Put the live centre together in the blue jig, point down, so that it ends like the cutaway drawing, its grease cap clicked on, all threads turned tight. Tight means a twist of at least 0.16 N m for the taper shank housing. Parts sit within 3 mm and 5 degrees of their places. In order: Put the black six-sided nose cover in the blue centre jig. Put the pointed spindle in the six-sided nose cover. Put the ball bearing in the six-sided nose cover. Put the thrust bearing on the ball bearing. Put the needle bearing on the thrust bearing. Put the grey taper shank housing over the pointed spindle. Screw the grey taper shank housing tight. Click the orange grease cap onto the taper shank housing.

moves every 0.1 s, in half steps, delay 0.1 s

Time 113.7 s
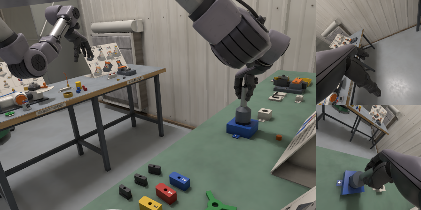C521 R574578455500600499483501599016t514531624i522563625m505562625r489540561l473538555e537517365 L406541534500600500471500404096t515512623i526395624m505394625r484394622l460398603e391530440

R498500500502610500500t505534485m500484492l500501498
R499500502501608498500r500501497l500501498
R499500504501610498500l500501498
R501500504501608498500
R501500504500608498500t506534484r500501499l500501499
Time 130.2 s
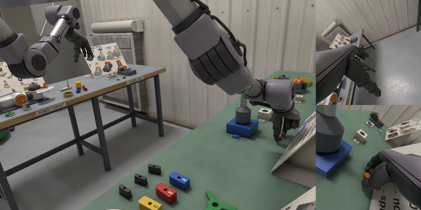C521 R600610435500600500566500575023t515528625i522566625m505566625r489540566l473537560e528524372 L406541534500600500471500404096t515512623i526395624m505394625r484394622l460398603e391530440

Rt500505500i500495500m500495500
Rt500505500i500495500m500495500
Rt500505500i500495500m500495500
Rt500500499i499495500m500499500
Rt501511496i500495498m500495497l500500499
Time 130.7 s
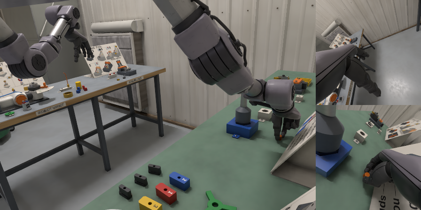C521 R600610435500600500566500575012t515533625i522560626m505560626r489540566l473537560e528524372 L406541534500600500471500404096t515512623i526395624m505394625r484394622l460398603e391530440

Rt502522492i499491496m500491495r500500497l500500497
R500496500t503526490i499490496m500489495
R499472502t502520493i499492497m500491496r500500497l500500497
R497446503i499491497r500500497l500500498
R490418509t502520492i499490496m500490495l500500498
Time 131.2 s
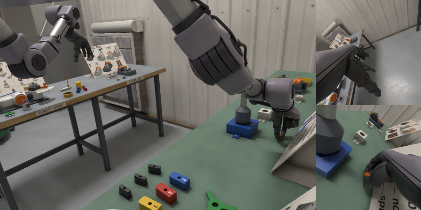C521 R600606436500600500566500575009t515535624i522559625m505560625r489540562l473537556e529524367 L406541534500600500471500404096t515512623i526395624m505394625r484394622l460398603e391530440

R483402515502500500500t502523491i499489496m500489495r500500497l500500498
R480392518t503525489i499487495m500487494r500501497l500500498
R479392516502500500500t503526489l500501498
R478390518r500501498l500501498
R474392519502500501500r500501498l500501498
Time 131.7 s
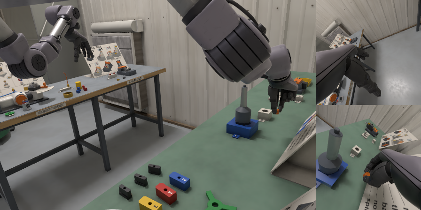C521 R595580439502600501566498575009t515536624i522559625m505560625r488541558l473538553e536515352 L406541534500600500471500404096t515512623i526395624m505394625r484394622l460398603e391530440

R466400527
R452416537502500500500
R436450549r500502499l500501499
R429480555
R437498551
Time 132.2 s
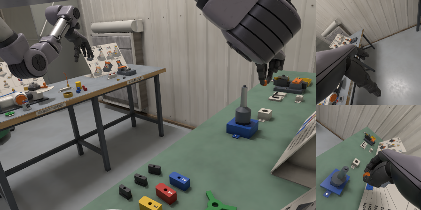C521 R583560448502600502567497575009t515536624i522559625m505560625r488543556l472539551e536515353 L406541534500600500471500404096t515512623i526395624m505394625r484394622l460398603e391530440

R451500541502500500500
R471502524
R489502507
R498500500
hold
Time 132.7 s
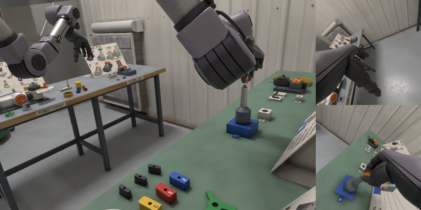C521 R574561455503600503567496574009t515536624i522559625m505560625r488543555l472540551e528523359 L406541534500600500471500404096t515512623i526395624m505394625r484394622l460398603e391530440

hold
hold
R498504499499498504500
R496508499498498507500
R498512499497500505500
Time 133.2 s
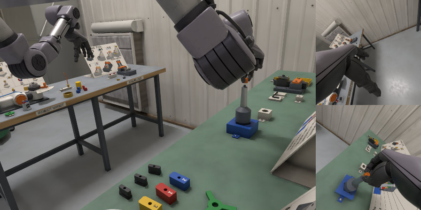C521 R574561455501600503566497575009t515536624i522559625m505560625r488543555l472540551e529522359 L406541534500600500471500404096t515512623i526395624m505394625r484394622l460398603e391530440

R500512500
R500514500
R500512500
R500512500
R500512500
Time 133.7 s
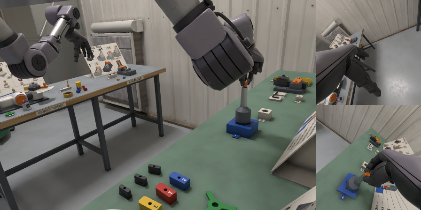C521 R573564455499600502566499575009t515536624i522559625m505560625r488543555l472540551e527524360 L406541534500600500471500404096t515512623i526395624m505394625r484394622l460398603e391530440

R500512500
R500512498
R500512498
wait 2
R498506499
R498502499
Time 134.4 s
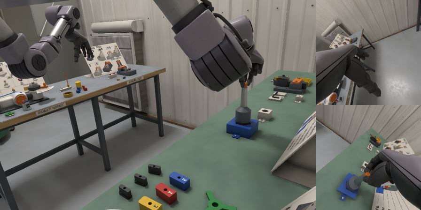C521 R574565455500600502566499575009t515535624i521559625m505559625r488543555l472540551e527524360 L407542534500600500471500404096t515512623i526395624m505394625r484394622l460398603e391530440

R500498500
R500494500
hold
hold
Rt502520492i499490496m500490495l500501500
Rt500507498i500497499m500496499l500501500
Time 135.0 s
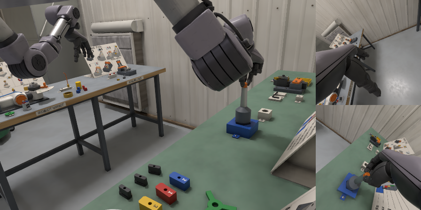C521 R573564455499600502566499575010t515535624i522560625m505560625r488543555l472540551e527524360 L406541534500600500471500404096t515512623i526395624m505394625r484394622l460398603e391530440

Rt500499500i500501500m500501500l500499500
Rl500499500
hold
Rt500500499i500501500m500501500
Rt500498500i500503500m500503500
Rt500493500i501507500m500507500r500499503l500499502
Rt500490500i501509500m500509499r500499505l500499504
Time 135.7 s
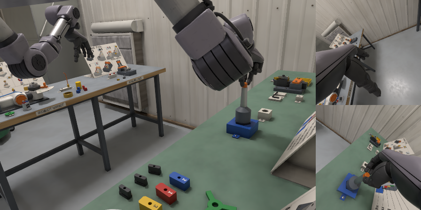C521 R573564455499600502566499575016t515532624i522563625m505563626r488543555l472539551e528523360 L406541534500600500471500404096t515512623i526395624m505394625r484394622l460398603e391530440

Rt500489500i501511500m500510500r500499505l500498505
Rt500489500i501511500m500510500r500499505l500499505
Rt500491500i501509500m500508500r500499505l500500504
Rr500498504l500500503
Ri500502500r500499503
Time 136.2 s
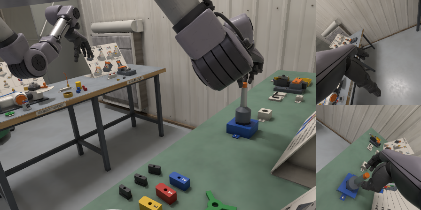C521 R573564455499600502566499575047t515516624i523578625m505578625r489541564l473538558e528523360 L406541534500600500471500404096t515512623i526395624m505394625r484394622l460398603e391530440

hold
Rr500500501
R500496500
R500482500
R495464497
R479454489
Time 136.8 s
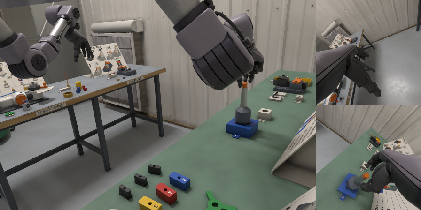C521 R573562455499600502566499575050t515514624i523579625m505579625r489540566l473537559e529522359 L406541534500600500471500404096t515512623i526395624m505394625r484394622l460398603e391530440

R462452481
R452464475
R453472477
R460480479
R471486485
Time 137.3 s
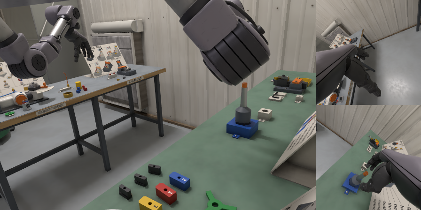C521 R563552450500600502566499575050t515514624i523579625m505579625r489540566l473537559e531518350 L406541534500600500471500404096t515512623i526395624m505394625r484394622l460398603e391530440

R485494491
R493498498
hold
hold
hold
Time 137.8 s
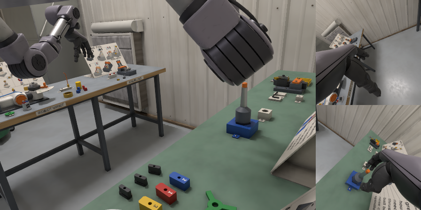C521 R560550448499600502566499575050t515514624i523579625m505579625r489540566l473537559e531518349 L406541534500600500471500404096t515512623i526395624m505394625r484394622l460398603e391530440

hold
hold
hold
hold
hold
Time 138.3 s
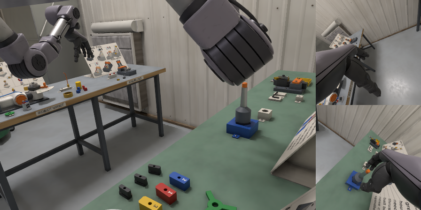C521 R560550448499600502566499575050t515514624i523579625m505579625r489540566l473537559e531518349 L406541534500600500471500404096t515512623i526395624m505394625r484394622l460398603e391530440

hold
hold
hold
hold
hold
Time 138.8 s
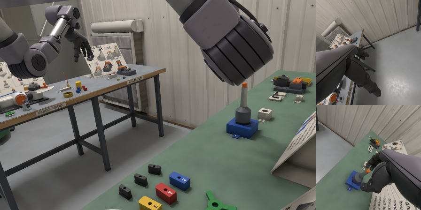C521 R560550448499600502566499575050t515514624i523579625m505579625r489540566l473537559e531518349 L406541534500600500471500404096t515512623i526395624m505394625r484394622l460398603e391530440

done
